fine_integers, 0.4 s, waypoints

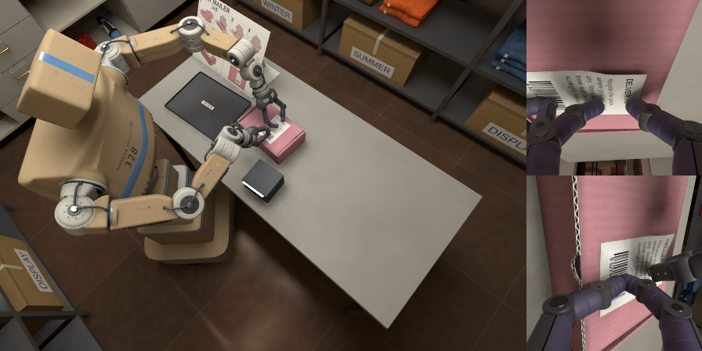R 532 101 80, 50 45 -74, 55 49 68, 0, tips 0 3 142, 0 11 148. L 587 156 91, 35 -37 -86, 74 68 1, 20, tips 0 19 146, 0 -17 147. Base. Camera 596 -535 1125, -7 41 -91, 100 -3 -9
53158,10143,8035,10988,24460,9532,0,0,268,14191,0,1119,14757,58734,15566,9097,10640,24048,-2769,1980,0,1912,14563,0,-1728,14669,0,0,0

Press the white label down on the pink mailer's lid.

53295,10266,7873,11001,24477,9522,0,0,-561,14404,0,609,14594,58874,15667,8960,10644,24060,-2776,1836,0,1663,14537,0,-1877,14615,-13,16,-4
